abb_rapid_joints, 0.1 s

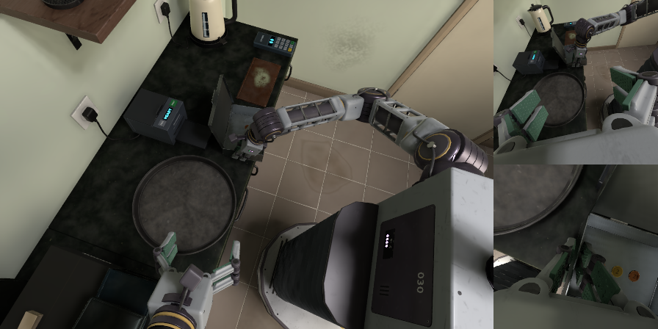R joints 24 53 -32 118 -131 87 32, 541 -263 39, 31 7 -95, 18 -98 -1, 13. L joints 56 50 -30 116 -73 82 -17, 499 101 364, 7 -78 -62, -98 -18 11, 112. Torso joints 358. Camera 434 134 883, 8 -39 -92, -95 -32 6
T_ROB_R: MoveAbsJ [24.0,52.6,-32.1,118.5,-131.0,87.1,31.6], vmax, fine, tool0;
T_ROB_R: g_MoveTo 12.8;
T_ROB_L: MoveAbsJ [56.2,49.6,-30.5,115.8,-73.0,81.6,-17.4], vmax, fine, tool0;
T_ROB_L: g_MoveTo 112.0;
Set_torso [357.9];

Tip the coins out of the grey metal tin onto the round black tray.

T_ROB_R: g_MoveTo 0.0;
